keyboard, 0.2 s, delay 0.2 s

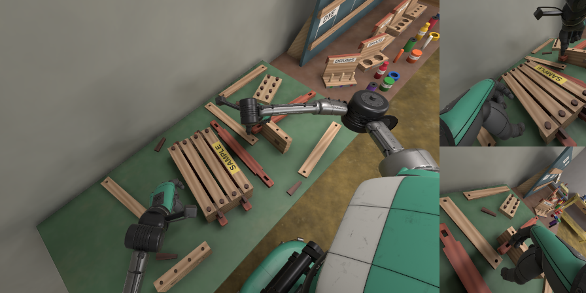R 81 713 521, -4 100 0, 49 2 87, 50, tips 15 14 125, 24 79 126, 6 80 126, -10 40 66, -22 39 60. L -143 670 236, 30 93 20, 32 10 -94, 37, tips 15 -11 124, 15 -82 125, 6 -44 74, -10 -41 65, -21 -39 59. Base. Camera 828, -5 85 52, 100 6 0

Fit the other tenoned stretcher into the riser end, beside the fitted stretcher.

R> a17 f19 s16 e8 l1
